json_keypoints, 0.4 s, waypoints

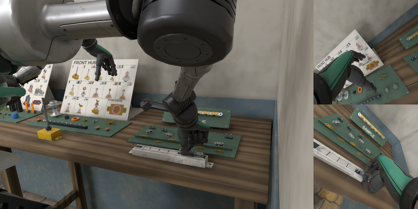R 407 -389 28, 0 0 -100, 100 -1 0, 2, tips 18 34 107, 19 57 108, 7 45 63, -10 43 56, -22 41 51. L 589 24 223, 0 0 -100, -100 0 0, 96, tips 15 12 123, 21 -106 124, 4 -106 125, -13 -107 122, -28 -104 102. Base. Camera -210 -598 370, 86 43 -28, 43 -90 -6
{"right": {"points": [406.5, -388.4, 148.4, 395.8, -388.4, 28.4, 418.0, -388.7, 28.4], "thumb": [17.6, 33.7, 106.6], "index": [19.3, 56.5, 107.9], "middle": [6.8, 45.1, 63.1], "ring": [-9.8, 43.2, 56.0], "little": [-21.7, 41.5, 50.7]}, "left": {"points": [589.1, 24.5, 343.1, 531.1, 24.5, 223.1, 647.1, 24.5, 223.1], "thumb": [15.0, 12.0, 123.1], "index": [21.1, -105.7, 124.2], "middle": [3.9, -106.2, 125.3], "ring": [-12.6, -106.9, 121.5], "little": [-28.1, -104.4, 102.2]}, "base": [0.0, 0.0, 0.000]}

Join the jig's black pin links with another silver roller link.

{"right": {"points": [406.5, -388.7, 147.0, 395.0, -388.6, 26.9, 418.6, -388.9, 27.0], "thumb": [17.5, 32.2, 106.5], "index": [19.1, 58.1, 108.1], "middle": [6.8, 45.2, 63.0], "ring": [-9.9, 43.4, 56.0], "little": [-21.3, 41.5, 50.6]}, "left": {"points": [589.4, 24.3, 343.0, 531.3, 24.3, 223.0, 647.3, 24.4, 222.9]}, "base": [-0.1, 0.0, 0.000]}
